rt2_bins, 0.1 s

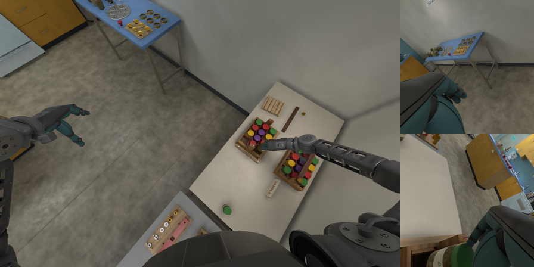R 347 -452 971, 32 -2 -95, 9 100 1, 25, tips 13 18 124, 14 71 125, 7 45 63, -10 44 56. L 461 363 1350, 0 0 -100, -100 0 0, 96, tips 15 12 123, 21 -106 124, 4 -106 125, -13 -107 122. Base. Camera 213 -9 1782, 33 -6 -94, -18 -98 0

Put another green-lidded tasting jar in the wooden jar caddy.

0 128 128 125 127 127 128 229 128 128 128 128 128 128 128 128 128 128 128 128 128 128 128 128 128 128 0 128 128 128 128 128 128 128 128 128 128 128 128 128 128 128
